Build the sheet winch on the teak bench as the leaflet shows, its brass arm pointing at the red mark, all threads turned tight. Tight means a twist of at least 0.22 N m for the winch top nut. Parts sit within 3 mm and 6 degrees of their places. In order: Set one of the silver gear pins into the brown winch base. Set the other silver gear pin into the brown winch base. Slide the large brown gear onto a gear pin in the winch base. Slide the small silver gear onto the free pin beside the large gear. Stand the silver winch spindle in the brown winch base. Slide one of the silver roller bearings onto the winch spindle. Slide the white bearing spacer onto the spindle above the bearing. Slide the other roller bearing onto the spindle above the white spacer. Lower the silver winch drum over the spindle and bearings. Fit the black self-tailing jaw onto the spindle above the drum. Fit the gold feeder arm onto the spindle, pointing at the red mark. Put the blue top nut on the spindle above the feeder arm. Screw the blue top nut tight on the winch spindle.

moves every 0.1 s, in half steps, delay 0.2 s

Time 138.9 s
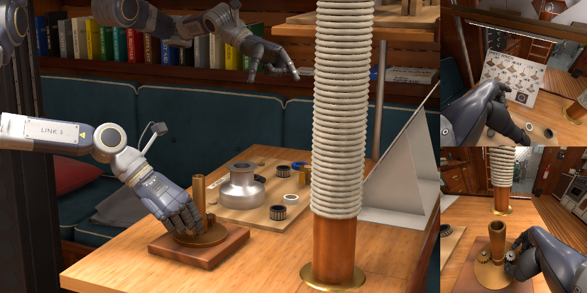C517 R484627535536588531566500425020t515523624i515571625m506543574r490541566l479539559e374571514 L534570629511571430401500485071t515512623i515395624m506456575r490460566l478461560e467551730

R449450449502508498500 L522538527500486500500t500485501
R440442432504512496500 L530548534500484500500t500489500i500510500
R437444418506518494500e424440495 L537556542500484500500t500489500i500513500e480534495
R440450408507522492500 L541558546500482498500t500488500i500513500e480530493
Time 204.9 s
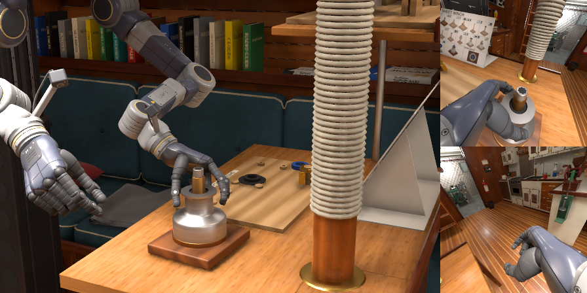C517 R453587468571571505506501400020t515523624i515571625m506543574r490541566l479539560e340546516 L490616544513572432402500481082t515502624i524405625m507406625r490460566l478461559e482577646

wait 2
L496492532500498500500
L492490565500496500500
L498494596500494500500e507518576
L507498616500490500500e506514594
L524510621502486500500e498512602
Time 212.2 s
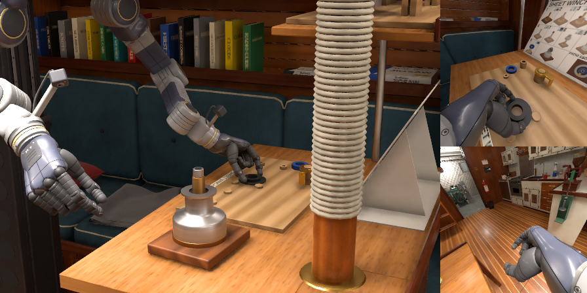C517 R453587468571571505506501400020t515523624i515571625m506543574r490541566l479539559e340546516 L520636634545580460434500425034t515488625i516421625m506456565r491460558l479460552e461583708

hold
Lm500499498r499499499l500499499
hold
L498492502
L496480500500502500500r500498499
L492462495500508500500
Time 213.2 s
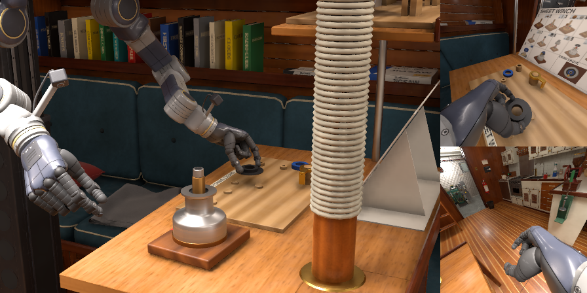C517 R453587468571571505506501400020t515523624i515571625m506543574r490541566l479539559e340546516 L517624629541580455426500433035t515488625i516421625m506455562r490457556l478459551e464580710

L490426406500536500500e549494455
L492430402500536500500e555490446
L490434400498534500500e558486438
L486438399498536498500e558480436
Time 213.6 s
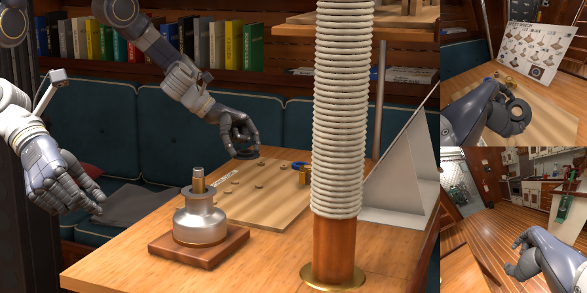C517 R453587468571571505506501400020t515523624i515571625m506543574r490541566l479539559e340546516 L514608608527580447411500455035t515488625i516421625m506455562r490457556l478459551e475579700

L482442399500538498500e554472435
L476448397500538500500e550468435
L469456396498540500500e544466435
L463468396498542500500e538468438
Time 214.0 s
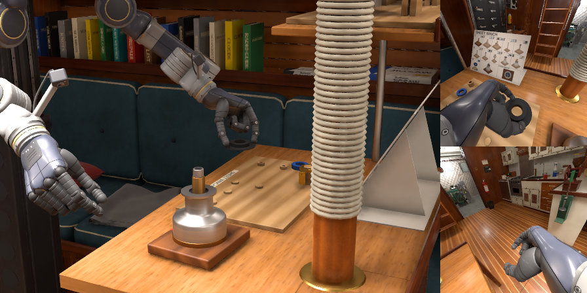C517 R453587468571571505506501400020t515523624i515571625m506543574r490541566l479539560e340546516 L510595585511580442402500481035t515488625i516421625m506455562r490457556l478459551e487573685

L458476398498544500500e530470438
L452486403498544500500e522474440
L450494407498544498500e516476443
L455500421498538498500e511480451
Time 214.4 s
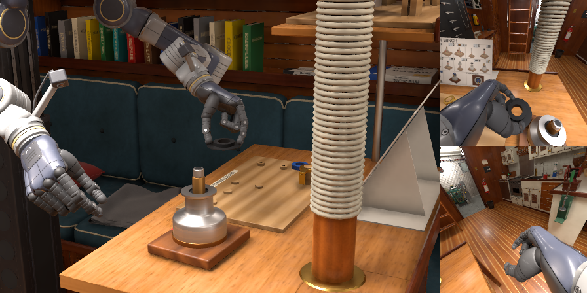C517 R453587468571571505506501400020t515523624i515571625m506543574r490541566l479539559e340546516 L500590561491580441401500514035t515488625i516421625m506455562r490457556l478459551e494566670

L464506440500532500500e506484462
L475510459500524500500e502490474
L486512475498516500500e501496484
L491514487498512500500
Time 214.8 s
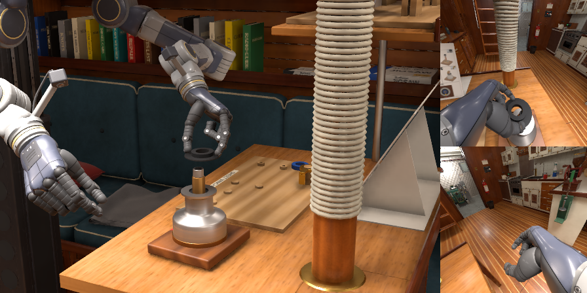C517 R453587468571571505506501400020t515523624i515571625m506543574r490541566l479539559e340546516 L491591546477580445408500538035t515488625i516421625m506455562r490457556l478459551e496562661

L496514494498508500500
L498508500
L498502504500500500500
hold
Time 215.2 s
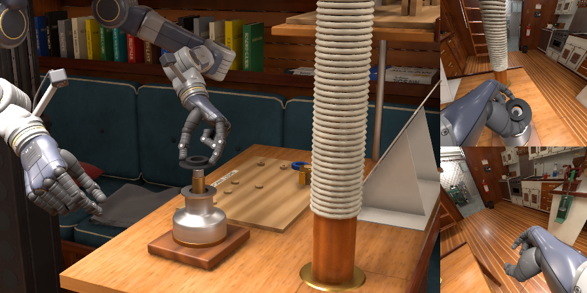C517 R453587468571571505506501400020t515523624i515571625m506543574r490541566l479539560e340546516 L490594543474580446410500544035t515488625i516421625m506455562r490457556l478459551e496563660

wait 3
L500500502
L502500502
L500506502
L500512504
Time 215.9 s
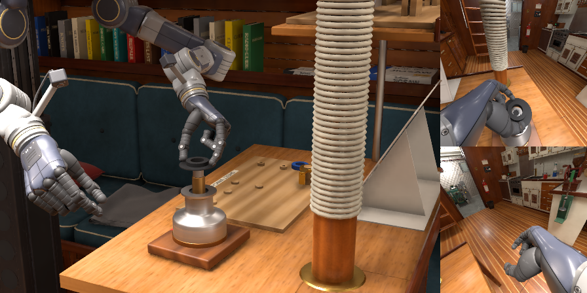C517 R453587468571571505506501400020t515523624i515571625m506543574r490541566l479539559e340546516 L490594543474580446410500544035t515488625i516421625m506455562r490457556l478459551e496563660

L498518504
L500520504
L500520502
L498520502
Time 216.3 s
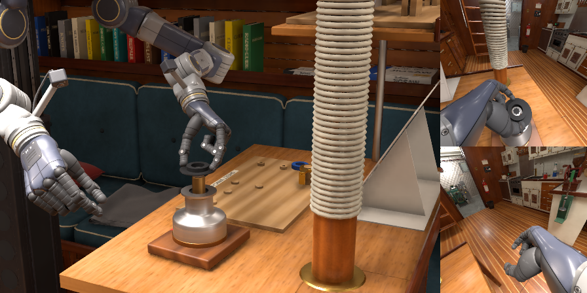C517 R453587468571571505506501400020t515523624i515571625m506543574r490541566l479539560e340546516 L490598544474580446410500544035t515488625i516421625m506455562r490457556l478459551e494565661

L496524502e496506500
L498528504
L498526504
L498520502
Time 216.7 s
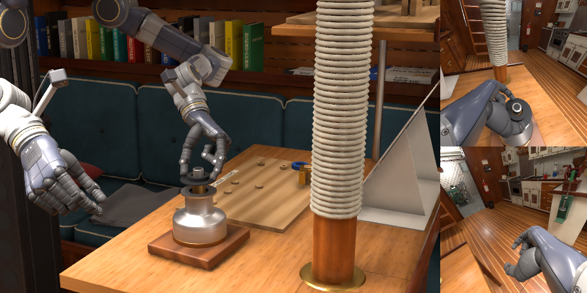C517 R453587468571571505506501400020t515523624i515571625m506543574r490541566l479539560e340546516 L490603544474580446410500544035t515488625i515421625m506455562r490457556l478459551e493567661

L498514502
L498508504
hold
hold
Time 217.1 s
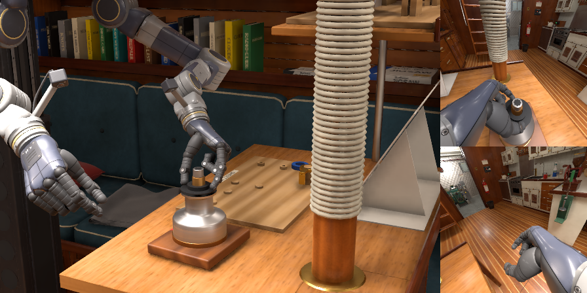C517 R453587468571571505506501400020t515523624i515571625m506543574r490541566l479539560e340546516 L490607544474580446410500544035t516488625i515421625m506455562r490457556l478459551e492569661

hold
L500500502t500485498i501515498m500500501r500500501
Lt499492499i500507499m500501505r500500503l500501501
L498498502t499500500i500498500m500502508r500502507l501502505
Lt499503500i499494500m500500506r500503508l501502508
L500496502t499504500i499494500m500500506r500502506
Li500495500m500500505r500501503
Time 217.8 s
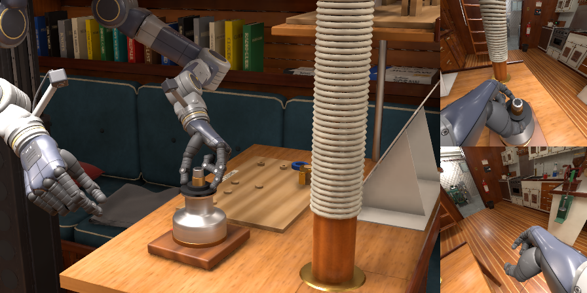C517 R453587468571571505506501400020t515523624i515571625m506543574r490541566l479539559e340546516 L490607544474580446410500544034t515488625i515420625m506457569r490458560l479460554e492569661

Li500499500r500500502
hold
hold
hold
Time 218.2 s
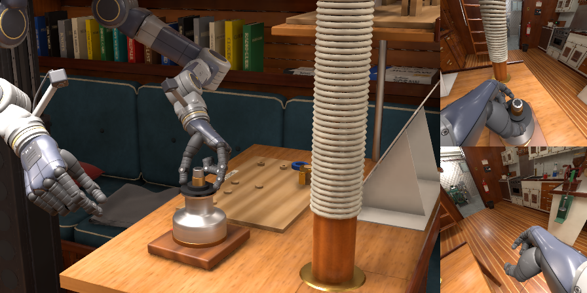C517 R453587468571571505506501400020t515523624i515571625m506543574r490541566l479539560e340546516 L490606544474580446410500544041t515492625i515415625m506457574r490460566l479461559e492569661

L509486523502498500500
L523474547504496498500e514482533
L538470570508494496500e517474551
L550472587512490495500e514474561
L556480595516488495500e510474567
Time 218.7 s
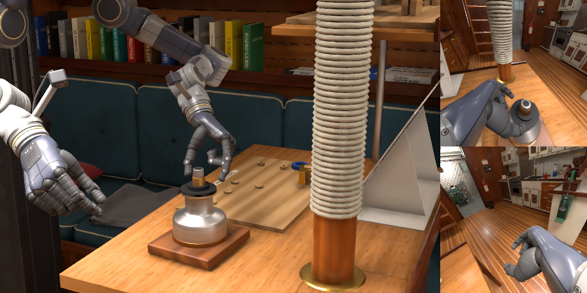C517 R453587468571571505506501400020t515523624i515571625m506543574r490541566l479539559e340546516 L495602552477582448409500541041t515492625i515415625m506457574r490460566l479461559e494566669

L560488596516488495500e506472566
L562494596518486495500e502474564
L564500596518486493500e500472560
L564504596518486495500e498472558
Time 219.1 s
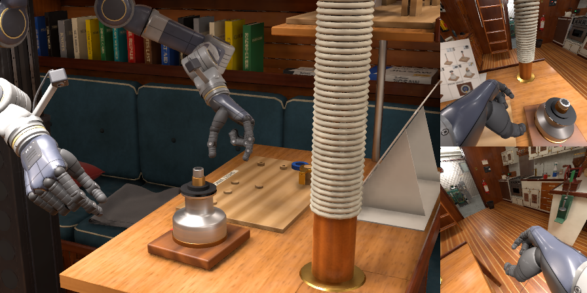C517 R453587468571571505506501400020t515523624i515571625m506543574r490541566l479539560e340546516 L509599573485588456405500532041t515492625i515415625m506457574r490460566l479461559e496560684

L564502596518484497500e493474555
L564504596520484495500e493472549
L564506596520486495500e491474545
L564508596520486497500e489478543
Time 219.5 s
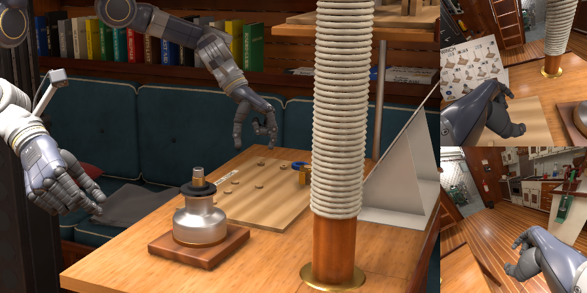C517 R453587468571571505506501400020t515523624i515571625m506543574r490541566l479539560e340546516 L524601594493594467402500521041t515492625i515415625m506457574r490460566l479461559e494554696

L564508594518484499500e490476537
L564510594518484499500e492476531
L566512594520486497500e492478527
L564514590520486499500e495482518
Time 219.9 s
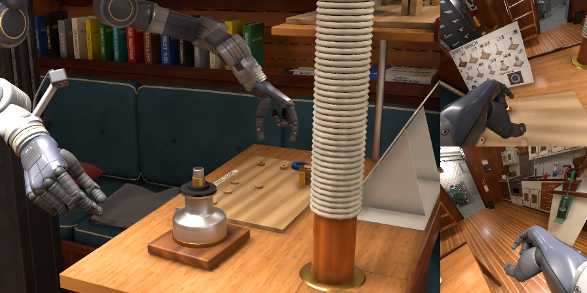C517 R453587468571571505506501400020t515523624i515571625m506543574r490541566l479539559e340546516 L538603616498598480400500509041t515492625i515415625m506457574r490460566l479461559e492549705

L559516584518484499500e499484510
L550520569516486499500
L539520552514490499500
L526520532510492499500
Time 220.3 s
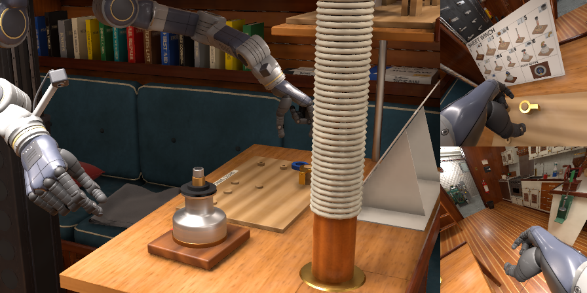C517 R453587468571571505506501400020t515523624i515571625m506543574r490541566l479539559e340546516 L552607634500600494400500499041t515492625i515415625m506457574r490460566l479461559e491546708

L517520519506494500500
L509518509504496500500
L502514502
L500508500502500500500
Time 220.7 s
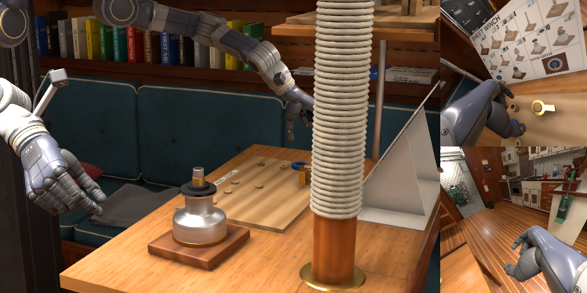C517 R453587468571571505506501400020t515523624i515571625m506543574r490541566l479539559e340546516 L557611639500600499400500494041t515492625i515415625m506457574r490460566l479461559e491547707

hold
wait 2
Lt500502500i501497500m499500504
Lt500508501i504490501m499495523
Lt500515500i506483500m498472544
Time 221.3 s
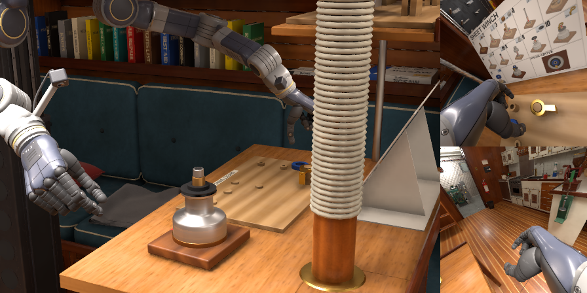C517 R453587468571571505506501400020t515523624i515571625m506543574r490541566l479539560e340546516 L557613639500600500400500494041t515492625i515415625m506457574r490460566l479461559e492548706

Lt500517499i506484499m499448544
Lt500513498i506490498m500449527
Lm503465507
Li502498499m502482500
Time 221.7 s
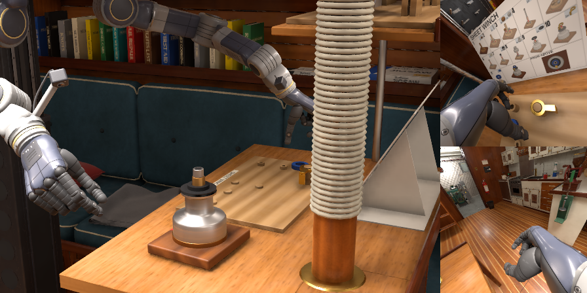C517 R453587468571571505506501400020t515523624i515571625m506543574r490541566l479539559e340546516 L557613639500600500400500494085t515508624i521397625m504421623r490460566l479461559e492548706

hold
hold
hold
hold
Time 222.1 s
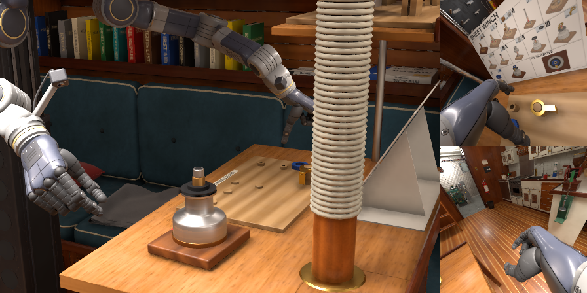C517 R453587468571571505506501400020t515523624i515571625m506543574r490541566l479539559e340546516 L557613639500600500400500494096t515512623i524398625m506394625r490460566l479461559e492548706

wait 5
L500516494t500492502i500501500m500503500
L499532486t500483502i500509500m500512500e507512482
L499542480t500484501m500512500e508516475
L501544478t500488500m500512500e506522474
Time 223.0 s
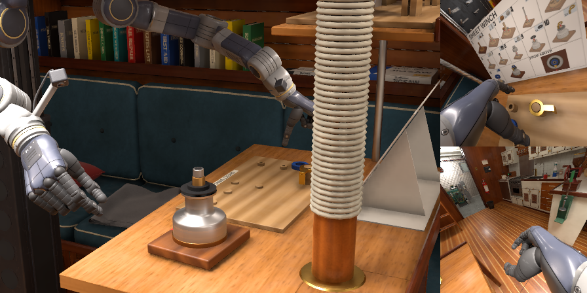C517 R453587468571571505506501400020t515523624i515571625m506543574r490541566l479539560e340546516 L557616637500600500400500494090t515505624i523402627m506398625r490460566l479461559e492549704

L501540480t500497500i500507499m500512500e506522472
L499532482t500498500i500499500m500501500e504518476
L499524486t500492500i500502500m500502500r500500499e503516480
L499518490t500497500i500502500m500503500r499500500e503510484
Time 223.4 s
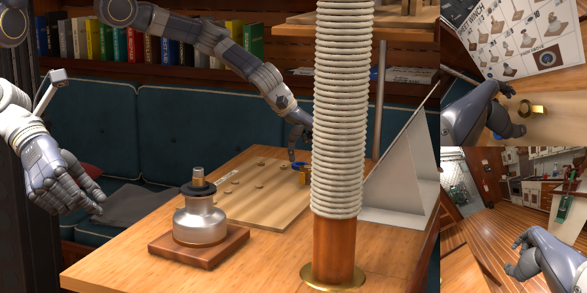C517 R453587468571571505506501400020t515523624i515571625m506543574r490541566l479539560e340546516 L557625633499600500400499494068t515495625i523411626m506412625r490460566l479461559e493554699

L500514492t500498500i500503500r500500501
L500510494i500503500r500500501
Li500503500
L498500500
